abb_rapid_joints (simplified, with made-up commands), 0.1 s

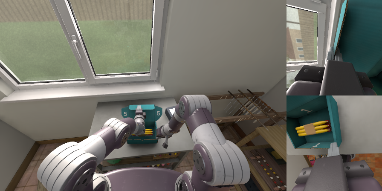R joints -3 16 57 97 94 18 -90, 381 -106 90, 16 31 -94, 3 -95 -31, 0. L joints -30 12 92 48 -141 52 72, 568 29 199, 97 3 -26, -26 0 -97, 6. Torso joints 793. Base. Camera 24 -1 853, 72 0 -69, 0 -100 0
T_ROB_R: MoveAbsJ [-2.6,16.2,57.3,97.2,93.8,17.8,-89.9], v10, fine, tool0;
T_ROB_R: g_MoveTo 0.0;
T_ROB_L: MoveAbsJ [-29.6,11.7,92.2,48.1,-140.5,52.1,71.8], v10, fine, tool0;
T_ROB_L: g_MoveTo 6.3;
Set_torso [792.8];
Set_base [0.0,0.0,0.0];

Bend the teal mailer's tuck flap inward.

T_ROB_R: MoveAbsJ [-2.6,16.6,57.5,96.7,93.9,17.8,-90.0], v30, fine, tool0;
T_ROB_R: g_MoveTo 0.1;
T_ROB_L: MoveAbsJ [-33.4,-5.2,94.7,62.3,-133.9,48.9,68.5], v800, fine, tool0;
T_ROB_L: g_MoveTo 0.3;
Set_base [0.0,-0.1,0.0];
